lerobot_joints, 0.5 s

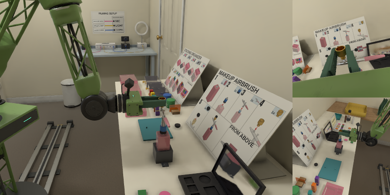R joints 5 39 128 151 77 7, 901 43 217, 92 40 -1, 40 -92 0, 25. Torso joints 566. Base. Camera 1017 -664 515, -24 90 -37, 97 25 0
{"j1.pos": 4.9, "j2.pos": 38.7, "j3.pos": 127.6, "j4.pos": 151.0, "j5.pos": 77.5, "j6.pos": 6.5, "grip.pos": 24, "t1.pos": 566.1, "forward.pos": 0.0, "left.pos": 0.0, "turn_left.pos": 0.0}

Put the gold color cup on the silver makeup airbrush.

{"j1.pos": 4.9, "j2.pos": 39.0, "j3.pos": 127.6, "j4.pos": 151.0, "j5.pos": 77.7, "j6.pos": 6.4, "grip.pos": 0, "t1.pos": 566.1, "forward.pos": 0.2, "left.pos": -0.2, "turn_left.pos": 0.0}
